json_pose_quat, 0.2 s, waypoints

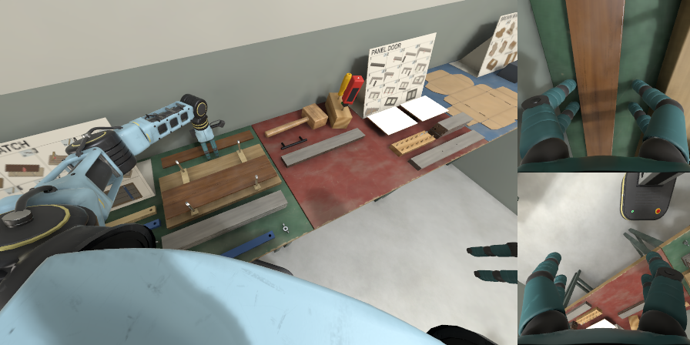R 245 -402 291, 0 0 -100, 0 100 0, 112, tips 19 -66 131, 19 66 131, -19 66 131, -19 -66 131. L 543 370 15, 0 0 -100, -76 -65 0, 75, tips 19 46 131, 19 -45 131, -19 -45 131, -19 45 131. Base. Head 16 58. Camera 119 19 617, 51 15 -85, 27 -96 0
{"right": {"position": [0.245, -0.402, 0.291], "rotation": [0.000, 0.000, -1.000, -0.001], "gripper": 0.112, "thumb": [0.019, -0.066, 0.131], "index": [0.019, 0.066, 0.131], "middle": [-0.019, 0.066, 0.131], "ring": [-0.019, -0.066, 0.131]}, "left": {"position": [0.543, 0.370, 0.015], "rotation": [0.001, 0.907, -0.421, 0.001], "gripper": 0.075, "thumb": [0.019, 0.046, 0.131], "index": [0.019, -0.045, 0.131], "middle": [-0.019, -0.045, 0.131], "ring": [-0.019, 0.045, 0.131]}, "base": [0.000, 0.000, 0.000], "head": [0.278, 1.013]}

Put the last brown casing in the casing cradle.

{"left": {"rotation": [0.000, 0.907, -0.421, 0.002], "gripper": 0.062, "thumb": [0.019, 0.037, 0.131], "index": [0.019, -0.036, 0.131], "middle": [-0.019, -0.036, 0.131], "ring": [-0.019, 0.035, 0.131]}}
